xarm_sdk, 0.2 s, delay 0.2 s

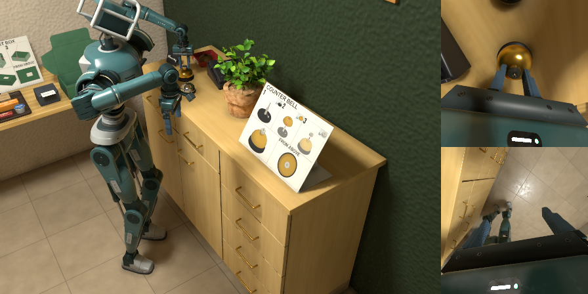R 400 -318 281, 0 0 -100, 0 -100 0, 110. L 194 522 75, 1 -1 -100, -100 -8 -1, 34. Base. Camera 877 -1624 1223, -18 77 -61, 98 20 -3
right.set_servo_cartesian([399.5, -318.2, 281.1, 180.0, 0.0, 0.0])
right.set_gripper_position(850)
left.set_servo_cartesian([194.3, 521.9, 75.3, -179.4, -0.9, -85.3])
left.set_gripper_position(262)
base.move(0.0, 0.0, 0.0)

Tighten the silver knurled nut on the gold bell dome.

right.set_servo_cartesian([399.3, -318.1, 280.8, 180.0, 0.0, 0.0])
left.set_servo_cartesian([194.2, 522.0, 75.4, -180.0, -1.0, -35.5])
